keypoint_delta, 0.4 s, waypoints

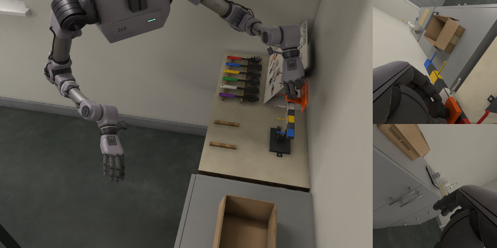R -286 1033 744, -17 85 -49, 52 -35 -78, 96, tips 15 -12 123, 26 105 124, 5 106 125, -16 106 122, -40 102 103. L 408 857 988, 37 92 -12, 29 1 96, 23, tips 14 -29 124, 22 -67 125, 5 -67 125, -12 -43 56, -28 -40 52. Base. Camera 1148, -1 72 69, 100 1 0

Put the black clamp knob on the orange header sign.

R500500500499500499499500499 L523500528468502425446502477t506461481i498521493m500520491r500500500l500501500
